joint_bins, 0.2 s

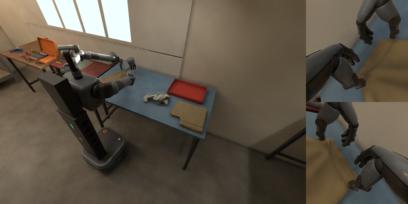R joints 73 17 -62 55 55 -52 25, 753 54 49, 4 2 -100, 87 49 5, 52, tips 17 12 124, 27 81 125, 6 81 125, -16 81 121. L joints 85 54 -97 78 86 -32 25, 748 177 49, 3 -3 -100, -92 40 -4, 52, tips 17 -13 124, 27 -81 125, 6 -81 125, -16 -81 121. Torso joints 554. Base. Camera -423 -904 965, 62 35 -70, 50 -87 1

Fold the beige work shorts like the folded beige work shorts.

129 127 128 125 130 129 125 141 128 128 128 128 128 128 128 128 128 128 128 128 128 127 128 127 128 128 126 138 128 128 128 128 128 128 128 128 128 128 128 128 128 128 128 128
